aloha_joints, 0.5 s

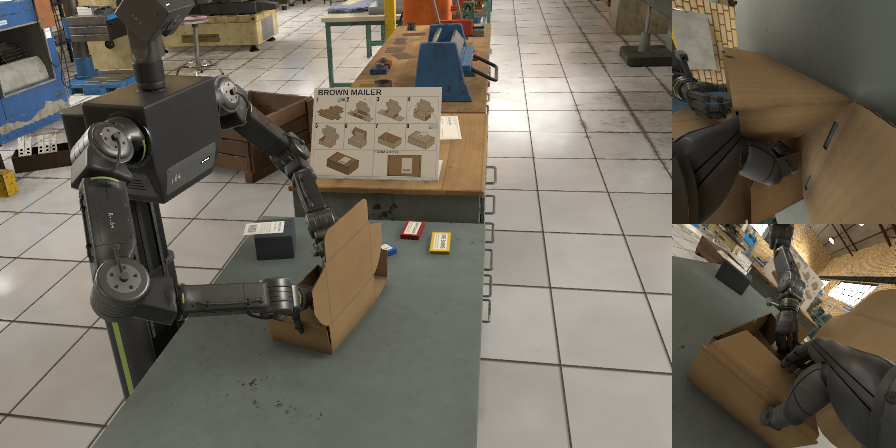R joints 39 44 -71 94 105 -41 -70, 423 -68 77, 1 29 -96, 3 96 29, 58, tips 12 3 104, 18 74 105, 4 74 105, -11 75 102, -23 76 91. L joints 17 47 -60 104 30 -23 -52, 444 125 23, 69 4 -72, 5 99 10, 0, tips 15 -32 104, 17 -42 105, 4 -38 103, -10 -34 100, -23 -40 92. Torso joints 829. Base. Camera 1020 -1177 900, -38 82 -43, 92 39 -6
[0.303, 0.814, -1.054, 1.809, 0.527, -0.402, -0.904, 0.00, 0.015, -0.032, 0.104, 0.017, -0.042, 0.105, 0.004, -0.038, 0.103, -0.010, -0.034, 0.100, -0.023, -0.040, 0.092, 0.687, 0.771, -1.235, 1.642, 1.836, -0.714, -1.214, 0.72, 0.012, 0.003, 0.104, 0.018, 0.074, 0.105, 0.004, 0.074, 0.105, -0.011, 0.075, 0.102, -0.023, 0.076, 0.091, 0.829, 0.000, 0.000, 0.000]

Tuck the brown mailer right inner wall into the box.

[0.298, 0.809, -1.055, 1.797, 0.519, -0.387, -0.908, 0.00, 0.017, -0.063, 0.087, 0.015, -0.019, 0.093, 0.005, -0.029, 0.097, -0.009, -0.032, 0.099, -0.023, -0.040, 0.092, 0.863, 0.706, -1.439, 1.685, 1.455, -0.747, -0.762, 0.68, 0.012, 0.006, 0.104, 0.018, 0.074, 0.105, 0.004, 0.074, 0.105, -0.011, 0.075, 0.102, -0.023, 0.076, 0.091, 0.829, 0.000, 0.000, 0.000]
